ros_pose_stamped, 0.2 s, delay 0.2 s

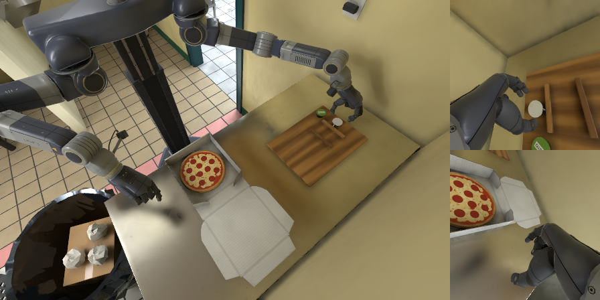R 459 -255 1028, 9 -15 -98, 82 57 -1, 49, tips 15 3 124, 15 91 126, 6 44 74, -10 40 66, -21 39 59. L 623 555 972, -1 0 -100, -91 -42 1, 56, tips 15 -11 125, 24 -82 125, 6 -82 125, -10 -40 66, -22 -39 59. Base. Camera 805 -145 1666, -44 26 -86, 59 80 -6
right_pose: {position: {x: 0.4589, y: -0.2546, z: 1.0280}, orientation: {x: 0.464, y: 0.882, z: -0.044, w: 0.077}}
right_gripper: {position: 0.0490}
right_thumb: {thumb_x: 0.0146, thumb_y: 0.0031, thumb_z: 0.1240}
right_index: {index_x: 0.0149, index_y: 0.0906, index_z: 0.1258}
right_middle: {middle_x: 0.0060, middle_y: 0.0438, middle_z: 0.0741}
right_ring: {ring_x: -0.0097, ring_y: 0.0401, ring_z: 0.0658}
right_little: {little_x: -0.0212, little_y: 0.0391, little_z: 0.0594}
left_pose: {position: {x: 0.6232, y: 0.5547, z: 0.9722}, orientation: {x: 0.841, y: -0.540, z: -0.003, w: 0.003}}
left_gripper: {position: 0.0562}
left_thumb: {thumb_x: 0.0148, thumb_y: -0.0112, thumb_z: 0.1245}
left_index: {index_x: 0.0237, index_y: -0.0824, index_z: 0.1253}
left_middle: {middle_x: 0.0063, middle_y: -0.0824, middle_z: 0.1250}
left_ring: {ring_x: -0.0098, ring_y: -0.0402, ring_z: 0.0658}
left_little: {little_x: -0.0215, little_y: -0.0392, little_z: 0.0594}
base: {forward: 0.0000, left: 0.0000, turn_left: 0.000}

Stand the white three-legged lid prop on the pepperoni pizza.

right_pose: {position: {x: 0.4589, y: -0.2546, z: 1.0280}, orientation: {x: 0.464, y: 0.882, z: -0.043, w: 0.076}}
right_gripper: {position: 0.0488}
right_index: {index_x: 0.0149, index_y: 0.0905, index_z: 0.1258}
right_middle: {middle_x: 0.0060, middle_y: 0.0438, middle_z: 0.0742}
right_ring: {ring_x: -0.0097, ring_y: 0.0401, ring_z: 0.0659}
right_little: {little_x: -0.0211, little_y: 0.0392, little_z: 0.0598}
left_pose: {position: {x: 0.6247, y: 0.5588, z: 0.9685}, orientation: {x: 0.841, y: -0.541, z: -0.004, w: 0.000}}
left_gripper: {position: 0.0561}
left_thumb: {thumb_x: 0.0149, thumb_y: -0.0111, thumb_z: 0.1245}
left_index: {index_x: 0.0237, index_y: -0.0821, index_z: 0.1246}
left_middle: {middle_x: 0.0063, middle_y: -0.0824, middle_z: 0.1243}
left_ring: {ring_x: -0.0098, ring_y: -0.0403, ring_z: 0.0656}
left_little: {little_x: -0.0213, little_y: -0.0392, little_z: 0.0595}
